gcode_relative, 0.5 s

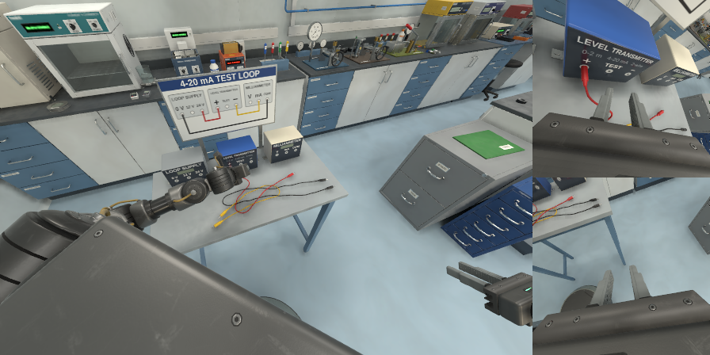R 430 -362 167, 54 46 -71, 64 -76 0, 30. L 562 349 94, 81 12 -57, 40 -83 38, 30. Head 25 49. Camera 121 33 658, 59 27 -76, 42 -91 0

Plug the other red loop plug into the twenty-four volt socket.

T2 G91 G1 X30.6 Y-52.5 Z-0.2 A7.4 B2.4 C-18.0 S29.6
